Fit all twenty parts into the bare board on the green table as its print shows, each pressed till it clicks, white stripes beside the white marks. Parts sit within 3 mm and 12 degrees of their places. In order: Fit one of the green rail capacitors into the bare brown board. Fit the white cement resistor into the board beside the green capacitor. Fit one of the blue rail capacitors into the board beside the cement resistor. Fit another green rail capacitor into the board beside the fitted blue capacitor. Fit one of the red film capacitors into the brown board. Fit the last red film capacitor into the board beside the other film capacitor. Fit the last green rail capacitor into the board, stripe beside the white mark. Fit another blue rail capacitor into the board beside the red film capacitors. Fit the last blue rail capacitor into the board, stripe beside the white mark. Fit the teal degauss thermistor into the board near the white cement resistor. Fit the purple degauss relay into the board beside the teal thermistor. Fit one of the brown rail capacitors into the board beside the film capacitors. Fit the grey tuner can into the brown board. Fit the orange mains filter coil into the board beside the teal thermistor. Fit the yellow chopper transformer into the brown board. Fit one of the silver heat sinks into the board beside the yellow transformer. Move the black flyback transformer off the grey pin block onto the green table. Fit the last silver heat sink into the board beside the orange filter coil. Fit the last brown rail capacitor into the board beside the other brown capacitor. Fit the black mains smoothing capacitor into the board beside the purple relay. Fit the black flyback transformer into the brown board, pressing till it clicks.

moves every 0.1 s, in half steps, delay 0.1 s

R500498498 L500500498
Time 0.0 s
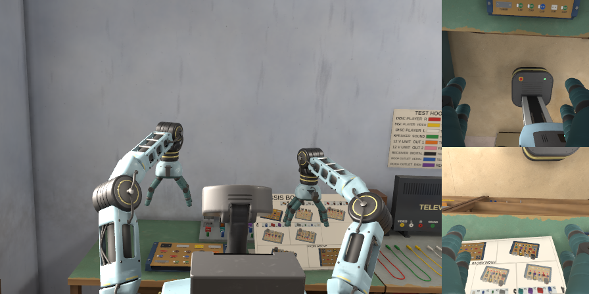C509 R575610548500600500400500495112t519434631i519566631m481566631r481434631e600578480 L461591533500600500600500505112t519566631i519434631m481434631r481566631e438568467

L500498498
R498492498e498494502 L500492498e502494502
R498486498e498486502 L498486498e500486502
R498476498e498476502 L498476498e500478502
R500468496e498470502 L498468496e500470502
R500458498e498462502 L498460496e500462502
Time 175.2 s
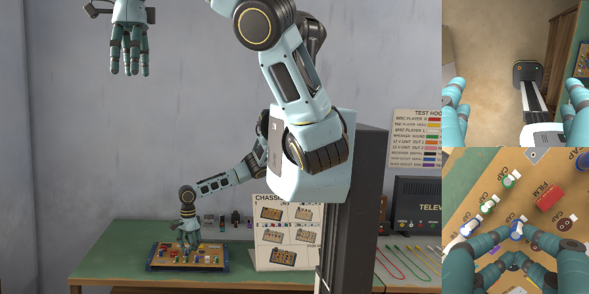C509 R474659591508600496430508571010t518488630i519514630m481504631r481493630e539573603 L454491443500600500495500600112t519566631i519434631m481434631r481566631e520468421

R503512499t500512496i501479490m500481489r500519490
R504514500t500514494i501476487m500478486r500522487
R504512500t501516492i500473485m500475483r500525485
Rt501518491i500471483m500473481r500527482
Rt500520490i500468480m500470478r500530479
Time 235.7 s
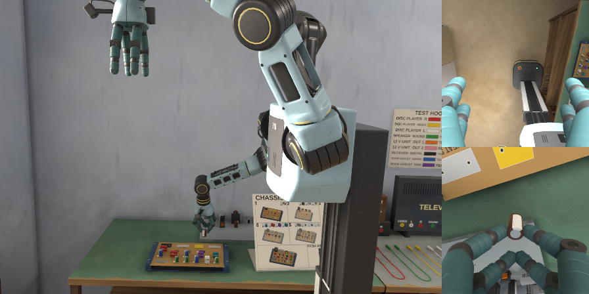C509 R486654635508596527404500530014t518485631i519515631m481506631r481494631e550568608 L454491443500600500495500600112t519566631i519434631m481434631r481566631e520468421

R469490451497548501500t500507497i501489496m500491495r500510495
R468490450497550501500t500506498i501490496m500492496r500509496
R466490449497550501500i501491497m500493497r500507497
R465492446499550502500i502491497
R464492445499550502500i502491497
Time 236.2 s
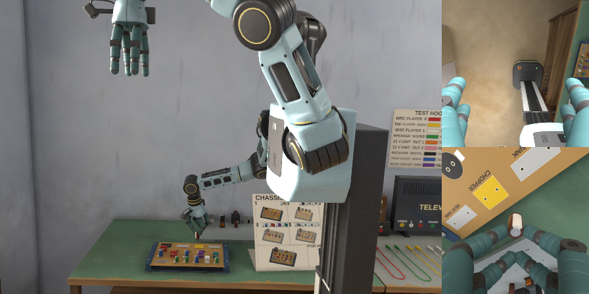C509 R480653625517596521421500561014t518485631i519515631m481506630r481494631e543574602 L454491443500600500495500600112t519566631i519434631m481434631r481566631e520468421

R461492441499550502500i502490496m500491496r500508496
R459492437499550502500t500508497i502487495m500489495r500510495
R455492435499548502500t500506498i502490496m500491496r500508496
R454492434499548502500t500508497i502488495m500490495r500510495
R454492434501544503500t500509497i502486494m500488494r500512494
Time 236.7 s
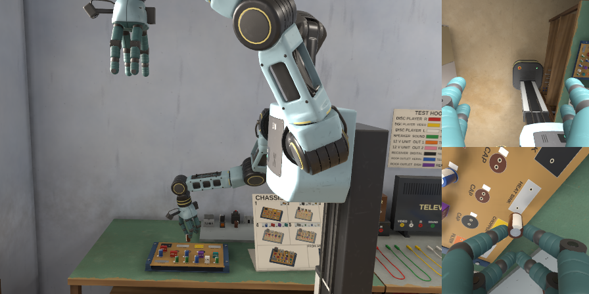C509 R472651613522597514446500584014t518485631i519515631m481506631r481494630e534580595 L454491443500600500495500600112t519566631i519434631m481434631r481566631e520468421

R458492439501540503500t500510496i502484493m500486493r500514493
R464494447501532503500t500512496i502482493m500484492r500516492
R471496459499524502500t500508497i502488495m500490495r500510495
R482496472t500505498i502491497m500493497r500507497
R492498486500508500500i502491497
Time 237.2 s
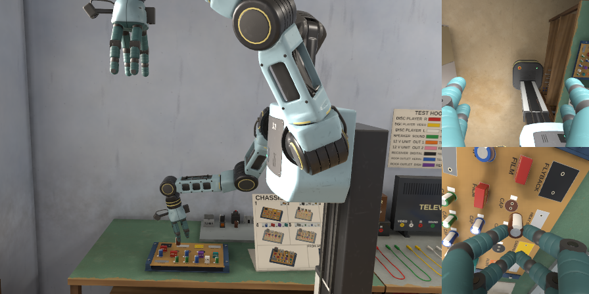C509 R464650602524597507471500596013t518486631i519515630m481506630r481495630e526582588 L454491443500600500495500600112t519566631i519434631m481434631r481566631e520468421

Ri502491497
Ri502491497
Ri502491497
Ri502491497
R504502500499500502500i502491497
R509510501497500505500i502491496
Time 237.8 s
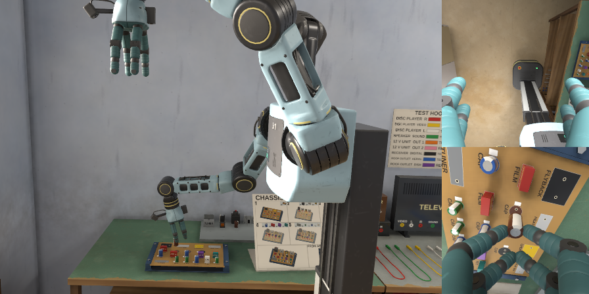C509 R463650600524597506474500597014t518485631i519515631m481506631r481494631e524583587 L454491443500600500495500600112t519566631i519434631m481434631r481566631e520468420

R509516501i502491496
R507520500i502491497
R504518500i502491497
R503512499501500503500i502491497
Ri502491497
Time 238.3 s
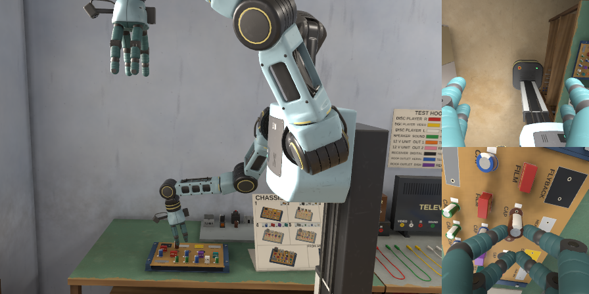C509 R464654600522597505474501597014t518485631i519515630m481506631r481494631e526583587 L454491443500600500495500600112t519566631i519434631m481434631r481566631e520468420

Ri502491497
Ri502491497
Ri502491497
Ri502491497
R503500499i502490497
R503504499i502490497
R501506498i502491497
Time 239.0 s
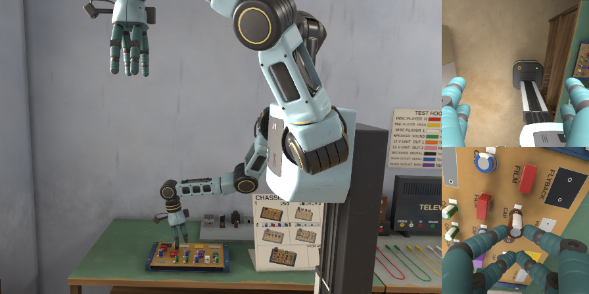C509 R464654600521598505474501597014t518485631i519515630m481506631r481494631e526583587 L454491443500600500495500600112t519566631i519434631m481434631r481566631e520468420

R501506498i502491497
R501506498i502491496
R503506499i502491496
Ri502491497
Ri502491497
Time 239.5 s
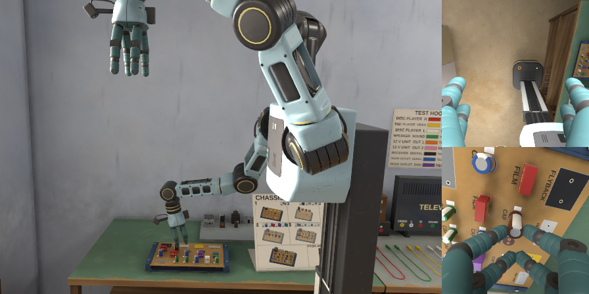C509 R464656600521598505474500597014t518485631i519515630m481506631r481494631e526583586 L454491443500600500495500600112t519566631i519434631m481434631r481566631e520468420

Rt500507498i502489496m500491495r500509495
Rt500508497i502487495m500489494r500511494
Rt500510497i502485494m500487493r500513493
Rt500511496i502483493m500485492r500515492
R501502498t500518492i502473486m500475485r500524485
Rt500526486i502462475m500465473r500534473
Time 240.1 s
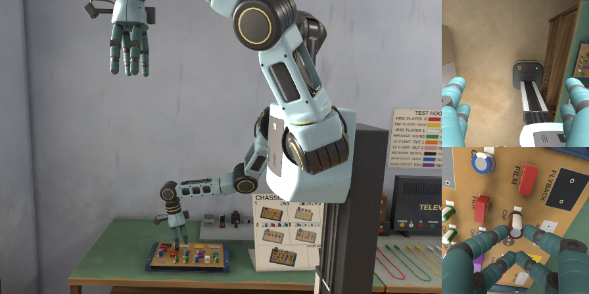C509 R464656600521598505474500597013t518486631i519515630m481506630r481495630e526583586 L454491443500600500495500600112t519566631i519434631m481434631r481566631e520468421

R501504498i502462474r500535472
Ri502462474m500466473
R503504499i502462474
Ri502462474
Ri502462474
Ri502462474
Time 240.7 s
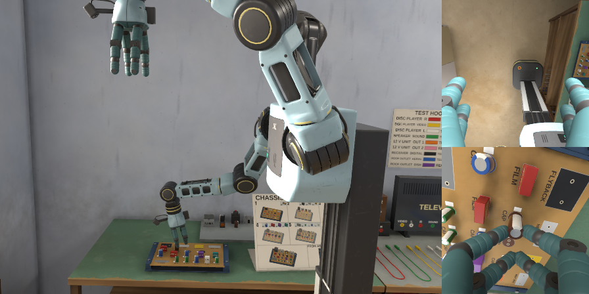C509 R464656600521598505474500597011t518487630i519514630m481505630r481495630e525583586 L454491443500600500495500600112t519566631i519434631m481434631r481566631e520468421

Ri502462474
Ri502462474
Ri502462474
Ri502462474
R503504499i502462474
R503508499i502462474
R503512499i502462474
R503514499i502462474
R503516499i502462474
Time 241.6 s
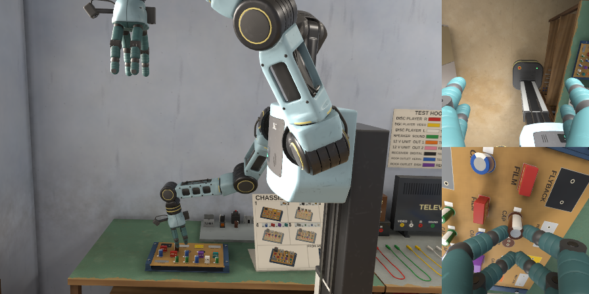C509 R464657601521598505474500597011t518487630i519514630m481505630r481495630e525584586 L454491443500600500495500600112t519566631i519434631m481434631r481566631e520468421

Ri502462474
Ri502462474
Ri501462474
Ri501462474
Ri501462474
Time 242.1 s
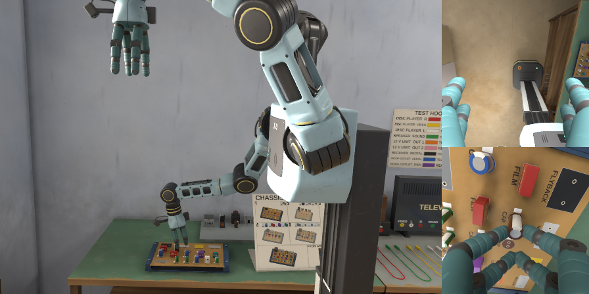C509 R464658600520598505474500597011t518487630i519514630m481505630r481495630e525584586 L454491443500600500495500600112t519566631i519434631m481434631r481566631e520468421

Ri501462474
R503508499i501462474
R503502499i501462474
R501498498t500514495i501479490m500480489r500520489
R501498498t500499500i500499500m500501500r500501500
R501496498t500498500i500502500m500502500r500498500
Rt500496500i500504500m500504500r500496500
R503488499t500493500i500508500m500512500r500487500
